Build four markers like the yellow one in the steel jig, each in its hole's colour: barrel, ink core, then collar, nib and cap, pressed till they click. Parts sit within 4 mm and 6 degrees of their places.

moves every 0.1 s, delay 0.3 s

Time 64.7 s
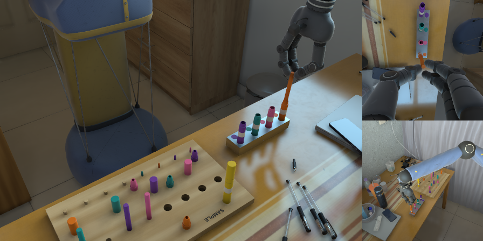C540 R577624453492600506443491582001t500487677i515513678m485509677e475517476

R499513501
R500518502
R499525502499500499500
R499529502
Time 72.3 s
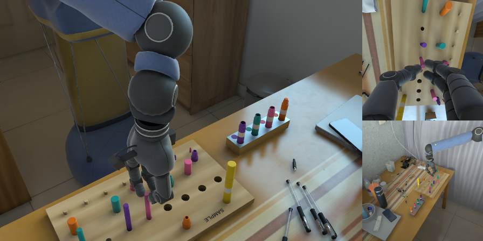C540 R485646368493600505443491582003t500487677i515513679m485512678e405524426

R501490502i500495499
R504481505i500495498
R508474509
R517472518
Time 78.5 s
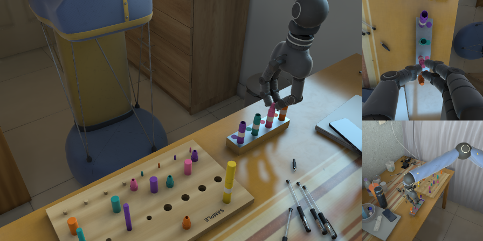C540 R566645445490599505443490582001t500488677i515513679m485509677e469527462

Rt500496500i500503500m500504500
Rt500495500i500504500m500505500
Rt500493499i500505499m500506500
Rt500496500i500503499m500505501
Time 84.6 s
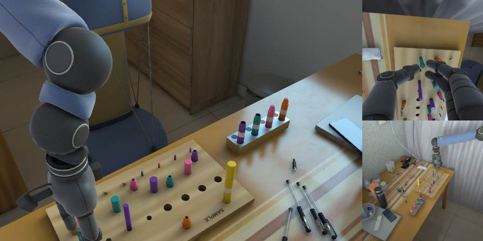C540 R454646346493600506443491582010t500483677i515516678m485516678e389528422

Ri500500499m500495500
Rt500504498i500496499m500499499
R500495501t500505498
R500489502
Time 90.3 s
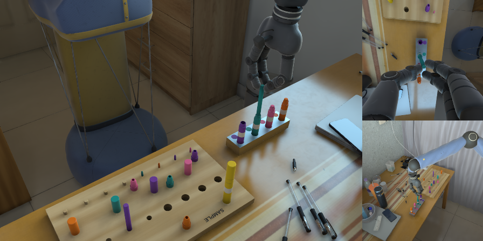C540 R554624437493600506443491582000t500488677i515514678m485509677e453512456

R500506501
R501513501500500501500
R501519500501500501500
R502525500501500502500
R502528500501500502500e515521502
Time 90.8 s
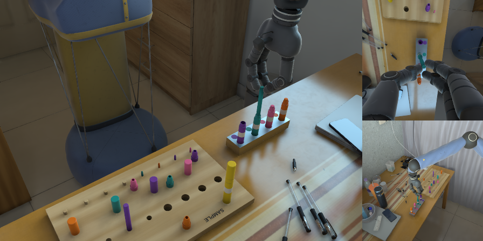C540 R554626437493600506443491582000t500488677i515514678m485509677e454513456

R502529501e513520501
R501524501500500501500
R499517501500500500500
R499511501t500502499i500496499
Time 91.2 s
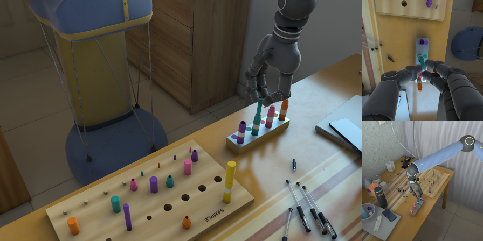C540 R555636436490599508443488582000t500488677i515514678m485509677e458520456

R500505501t500501500i500499500
R500502501t500499500i500501500m500501500
Rt500498500i500502500m500503500
R500501501t500496500i500503500m500504500
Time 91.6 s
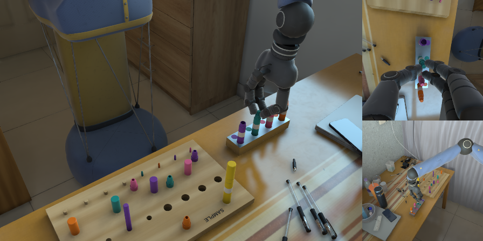C540 R555645436489599508443487582001t500488677i515514679m485509677e459525454

Rt500495500i500504500m500505500
Rt500492500i500506500m500506501
Rt500495500i500503500m500505501
Ri500500499m500504501
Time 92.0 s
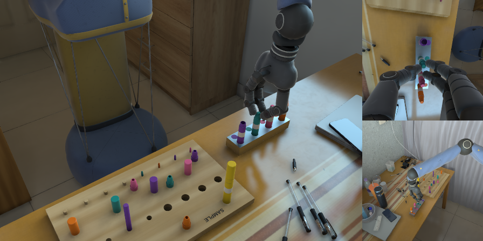C540 R555646436490599508443487581005t500486677i515516679m485511677e459525454

R500498502i500498499
R500495502
R500491501t500501500i500499500
R498483499
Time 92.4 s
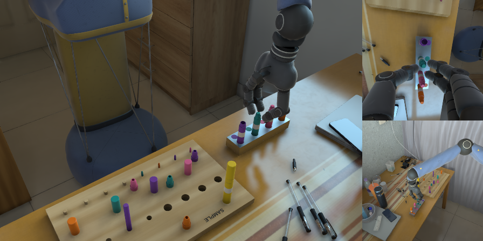C540 R555646436490599508443488581017t500479677i515520679m485517678e459526454

R494477496
R484476487
R474480478
R467486470
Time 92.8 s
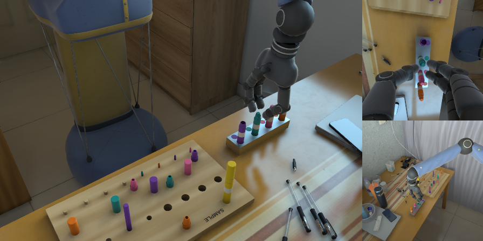C540 R555643436490599508443488581016t500480677i515519678m485518678e459523455

R464489466
R462493466500500500500
R462494466e472494485
R461495466499500500500
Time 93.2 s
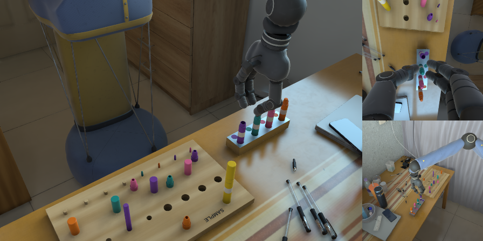C540 R545634426490599508443488582016t500480677i515519678m485518678e449517450

R461495465
R461497466
R462498465499500500500
R462498465499500499500
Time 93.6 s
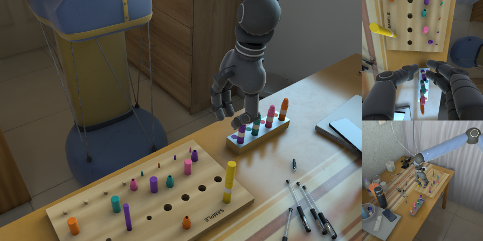C540 R529632411491599507443489582016t500480677i515519678m485518678e435513443

R461497465
R461498465e478500492
R463499466499500500500e480504491
R463500466e477514486
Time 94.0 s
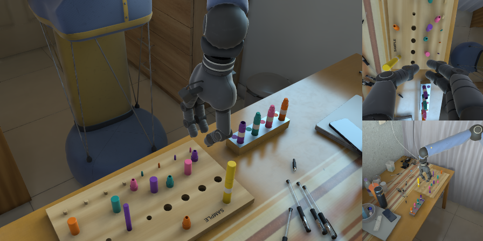C540 R512632395491599507443490582016t500480677i515519678m485518678e422512437

R462502465499500500500
R462504466
R464505468499500500500
R468508472
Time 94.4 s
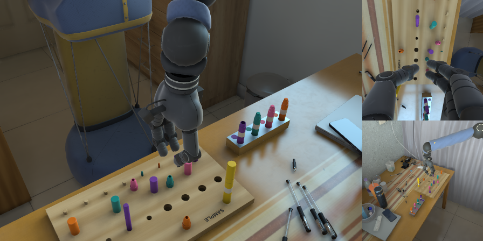C540 R495631379492600506443491582016t500480677i515519678m485518678e410514432

R474511477
R484513486
R492512494
R498507499e499516494
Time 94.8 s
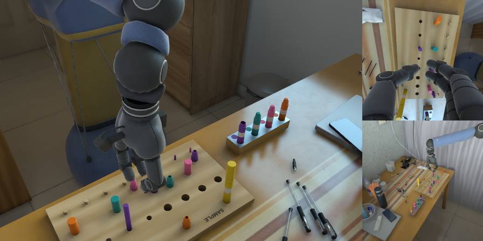C540 R480635365493600506443491582016t500480677i515519678m485518678e402517428

R499503501e499517493
hold
hold
R501499502
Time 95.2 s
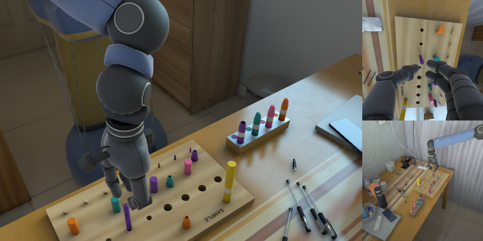C540 R475640360493600506443491582016t500480677i515519678m485518678e399521426

hold
hold
R500498501
hold
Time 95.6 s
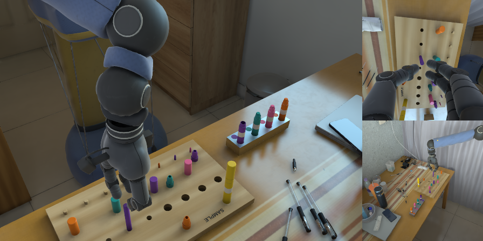C540 R475641360493600506443491582016t500480677i515519678m485518678e399523425

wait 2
R500501502
R500505501
R499508501
R499508501
R500507502
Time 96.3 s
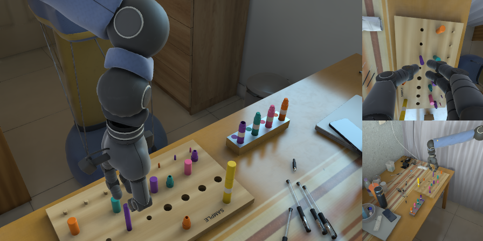C540 R475641360492600506443491582016t500480677i515519678m485518678e399524425

R500505502t500505500i500496500m500496500
R500503501t500506500i500495500m500495500
Rt500506500i500495500m500495500
Rt500506500i500495500m500495500
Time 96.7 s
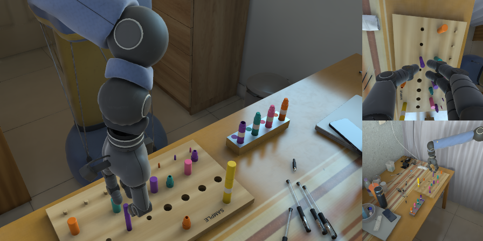C540 R475645360492600506443491582015t500481677i515519678m485518678e399526424

R501498502t500506500i500495500m500495500
Rt500501500i500500499m500495500
Rt500503498i500497498m500499499
Rt500505498i500495498m500499499
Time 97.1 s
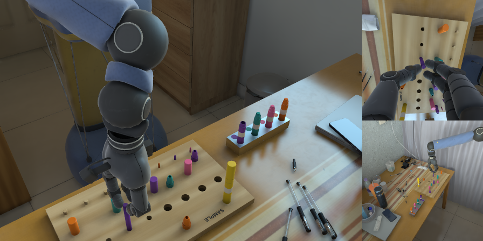C540 R475646360492600506443491582003t500487677i515514679m485512678e399527424

R500495501i500495499
R500490502
R502481504
R506475508
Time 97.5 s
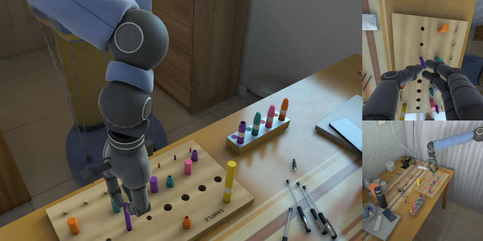C540 R475646360492600506443491582000t500489677i515514678m485509677e399527424

R516472517
R526473526
R532476532
R534479535e521491509
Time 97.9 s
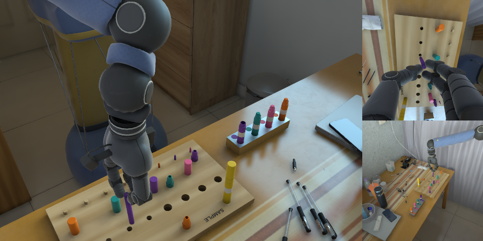C540 R477638362493600505443491582000t500489677i515515679m485509677e399523425

R535481536e522491510
R536483537e523493510
R536485537e524495510
R536485536
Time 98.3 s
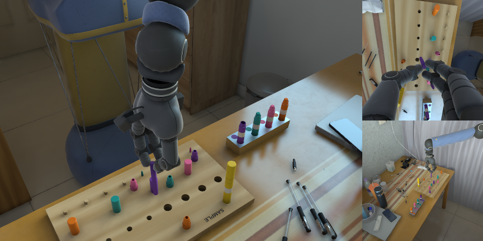C540 R490629375492600505443492582000t500489677i515515679m485509677e404517429

R537485537
R537486537e529488517
R537487537e530486520
R537487538e528493517
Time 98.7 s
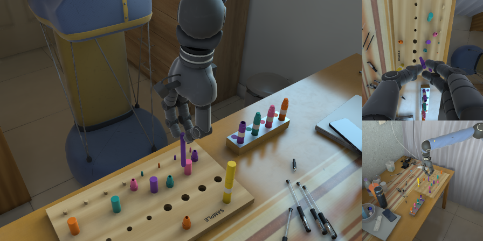C540 R506623391492600505443491582000t500489677i515515679m485509677e413512434

R536489537e528499514
R536490537e529501514
R537492537e530502516
R536494536e530503516
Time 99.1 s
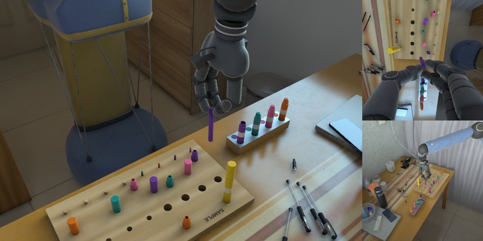C540 R522618407492600505443491582000t500489677i515515679m485509677e425507441

R532498532e527498519
R526504527e524499517
R516508518e516505508
R508511509e508510500
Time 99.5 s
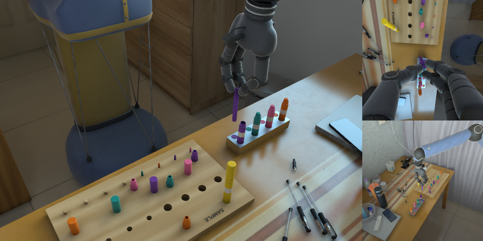C540 R537615422492600505443491582000t500489677i515515679m485509677e437506448

R502509503
R500504502
R500500502500500499500
hold
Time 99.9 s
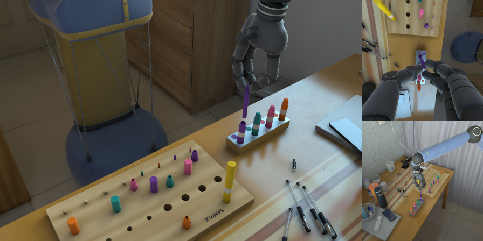C540 R543620428492600505443491582000t500489677i515515679m485509677e444506453

R500500501
hold
hold
hold
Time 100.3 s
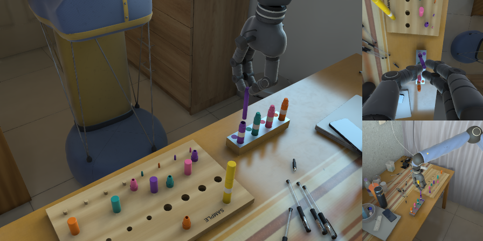C540 R543620428493600506443491582000t500489677i515515679m485509677e443507452

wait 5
R500500502
R499501502
R499502501
R499503501
R500504502
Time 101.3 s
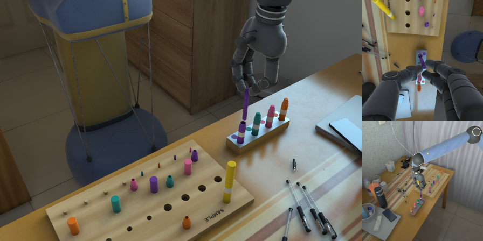C540 R543621428493600506443491582000t500489677i515515679m485509677e443507452

R500504502t500502499
R500504502
R500503501
R500502501
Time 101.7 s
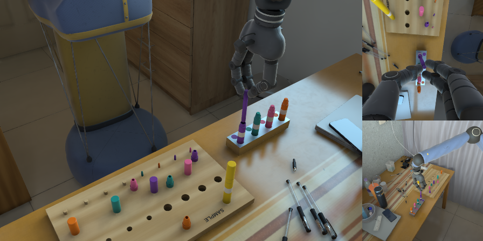C540 R543623428493600506443491582000t500489677i515515679m485509677e443508451

hold
hold
hold
R500498502
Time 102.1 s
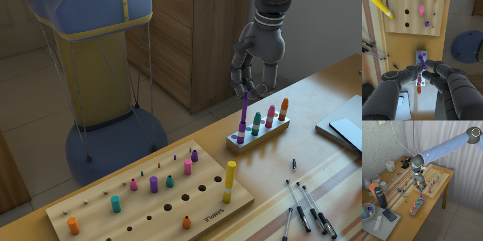C540 R543624428493600506443491582000t500490677i515514679m485509677e443509451

R500496502
R500495501i500494498
R501493501
R501493502
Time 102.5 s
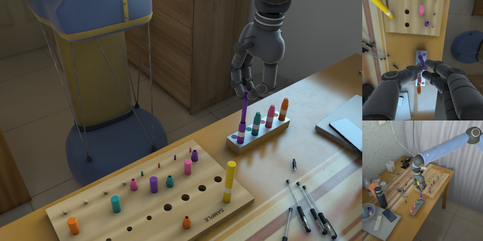C540 R543624428493600506443491582000t500489677i515514679m485509677e443509451

R501493502
R501495501
R501496501
hold
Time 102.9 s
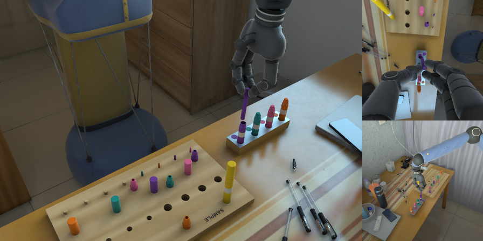C540 R543622428493600506443491582000t500489677i515513679m485509677e443508451

hold
R500498502
hold
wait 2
R501500500
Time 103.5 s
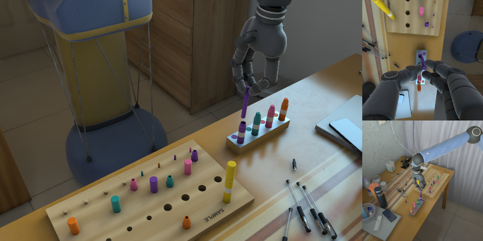C540 R543621428493600506443491582000t500489677i515513679m485509677e443507452

R501501498
R501503498
R500503499
R500504500
R500504501
